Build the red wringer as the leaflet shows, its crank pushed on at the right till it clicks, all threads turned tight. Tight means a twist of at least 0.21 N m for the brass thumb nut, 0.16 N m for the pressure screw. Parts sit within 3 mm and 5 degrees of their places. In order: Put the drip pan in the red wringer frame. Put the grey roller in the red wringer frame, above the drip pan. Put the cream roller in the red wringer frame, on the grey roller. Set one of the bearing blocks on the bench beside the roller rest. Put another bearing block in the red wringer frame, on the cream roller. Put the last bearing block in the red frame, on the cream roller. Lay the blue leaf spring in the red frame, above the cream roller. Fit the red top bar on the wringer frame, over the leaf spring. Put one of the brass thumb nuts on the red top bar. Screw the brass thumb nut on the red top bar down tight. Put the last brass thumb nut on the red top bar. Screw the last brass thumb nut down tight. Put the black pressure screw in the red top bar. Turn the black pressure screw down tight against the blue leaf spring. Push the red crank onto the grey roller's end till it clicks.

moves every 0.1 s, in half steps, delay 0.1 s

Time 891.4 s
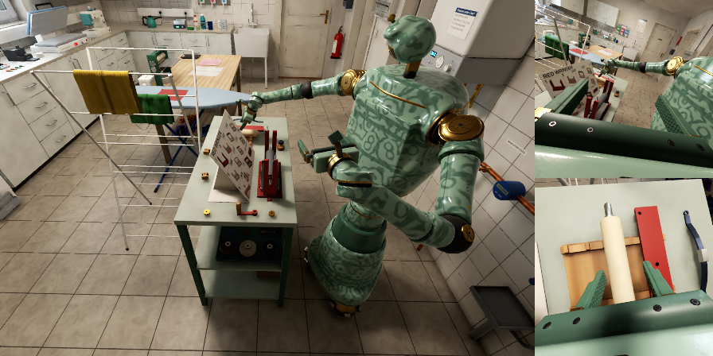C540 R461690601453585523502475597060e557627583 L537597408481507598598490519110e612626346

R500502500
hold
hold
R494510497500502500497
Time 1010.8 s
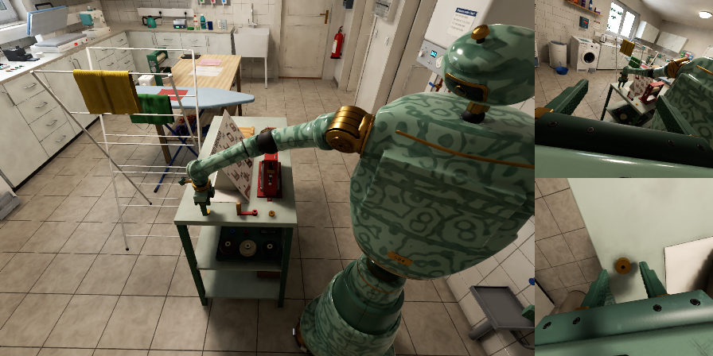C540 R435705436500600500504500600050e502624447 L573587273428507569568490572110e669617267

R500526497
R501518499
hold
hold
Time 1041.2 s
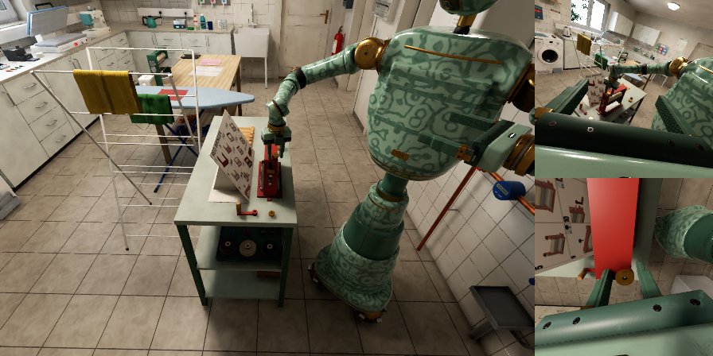C540 R509655467500600500594500534040e534596534 L586562366442507581581490558110e679590343

R501500501500394500500
R500500500500394500500e506510500
R500500500500394500500
R500500500500394500500
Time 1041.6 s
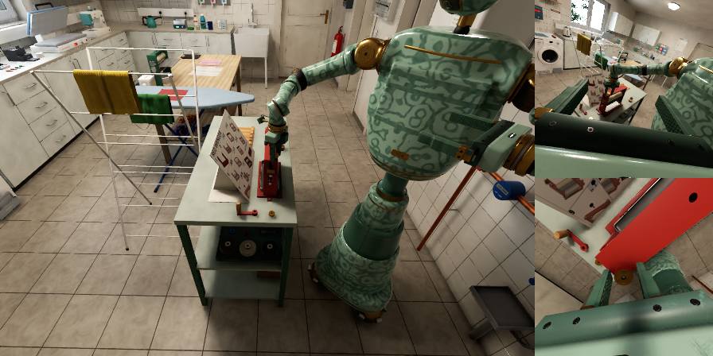C540 R509655467500600500542500591040e535597534 L586562366442507581581490558110e679590343

R500500500500392500500e504508501
R500500500500394500500
R501500501500394500500
R500500500500394500500e507508501
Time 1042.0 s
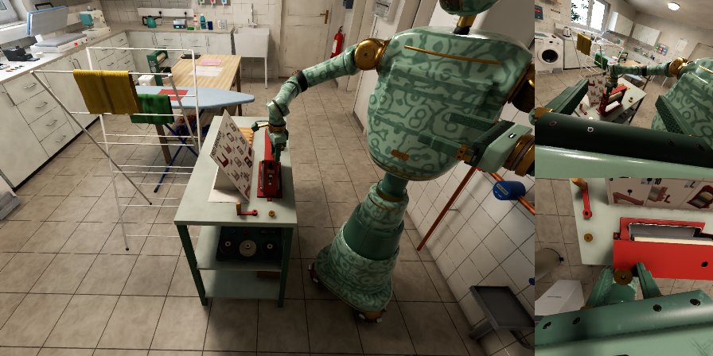C540 R509655467500600500466500594040e535599534 L586562366442507581581490558110e679590343

R500500500499394501500
R500500500497394500500e506510500
R501500501500394500500
R500500500500402500500
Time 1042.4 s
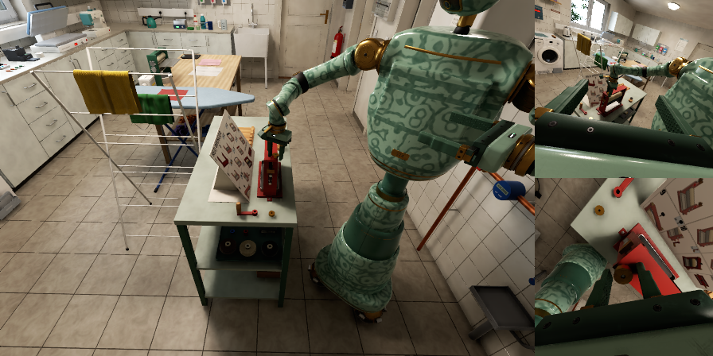C540 R509655467500600499409501542040e537600534 L586562366442507581581490558110e679590343

R499500499500438500500e506508497
R500500500500476500500
hold
hold
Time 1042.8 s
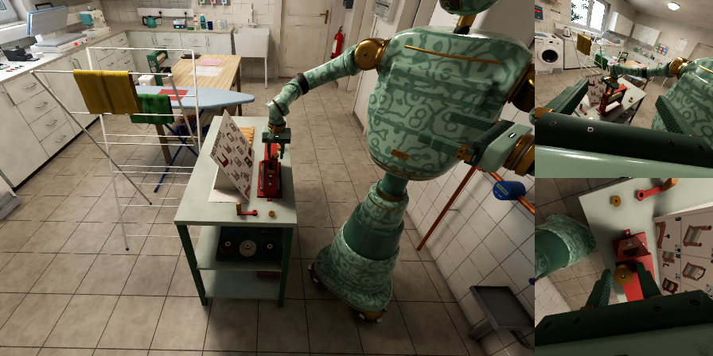C540 R509655467500600499400500505040e537602533 L586562366442507581581490558110e679590343

R501500499500502500460
hold
hold
hold
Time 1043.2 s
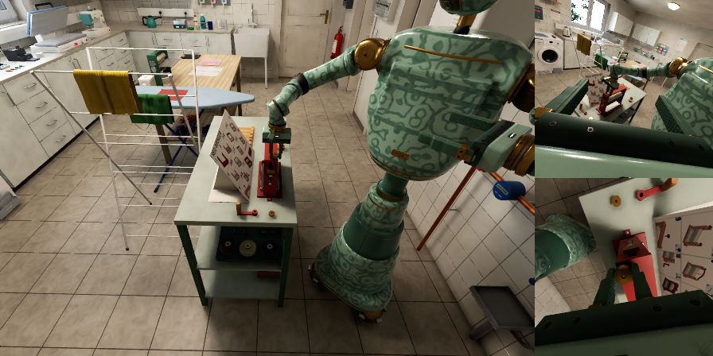C540 R509655467500600499400500506025e537602533 L586562366442507581581490558110e679590343

R500500500500506500500
R500500500500544500500
R500500500500584500500
R500500500500602500500e497494503
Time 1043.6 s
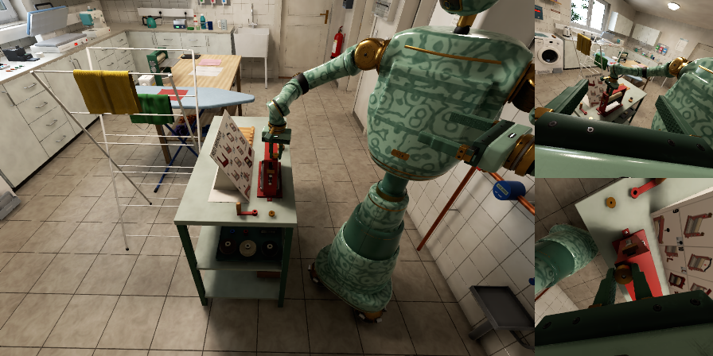C540 R509655466500600499404500527025e537601533 L586562366442507581581490558110e679590343

R499500501500606500500
R499500501500606500500
R499500501500606500500e496494502
R499500501500606500500
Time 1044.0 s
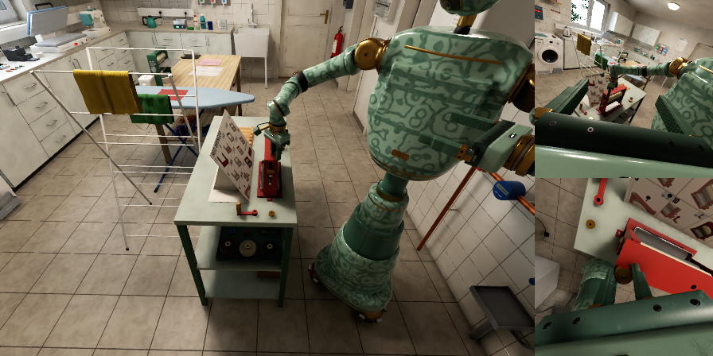C540 R510655466500600499451501587025e536599534 L586562366442507581581490558110e679590343

R499500501500606500500
R499500501500606500500e497496500
R499500501500606500500
R497500503500606500500
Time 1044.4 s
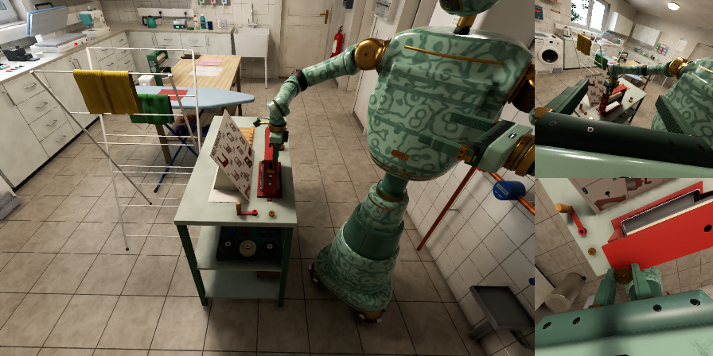C540 R510655466500600499526500597025e535598534 L586562366442507581581490558110e679590343

R497500503500608500500
R497500503500608500500e500498500
R497500503500606500500
R499500504500606500500
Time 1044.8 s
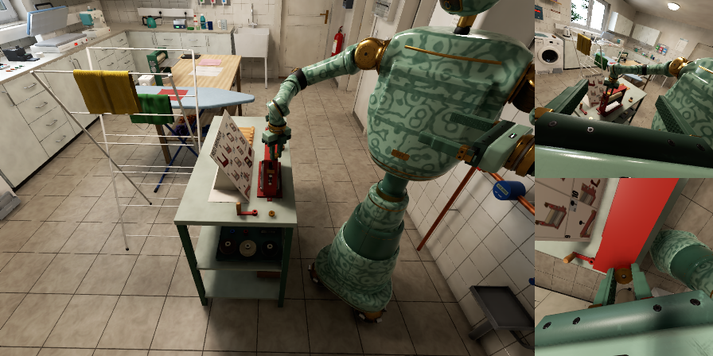C540 R510655466500600499587500549025e534597534 L586562366442507581581490558110e679590343

R499500504500606500500
R499500504500606500500
R499500504501606499500e499498499
R499502504501608499500
